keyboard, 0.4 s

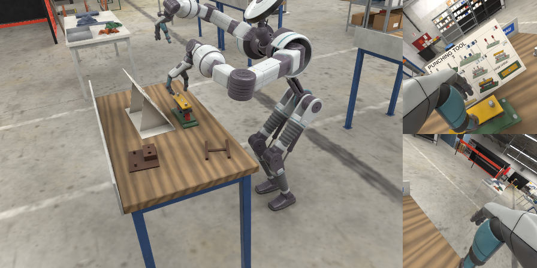R -301 560 2178, 0 100 -1, -64 1 77, 119, tips 21 -14 152, 30 130 154, 6 130 155. L -187 724 1690, 0 100 1, 93 0 37, 53, tips 21 -21 153, 34 -95 155, 9 -95 155. Base. Camera 894, -4 52 85, 100 8 0

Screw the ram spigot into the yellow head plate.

L> a49 f9 w78 q2 x18 thumb 0 -5 0 index 0 7 0 middle 0 7 0
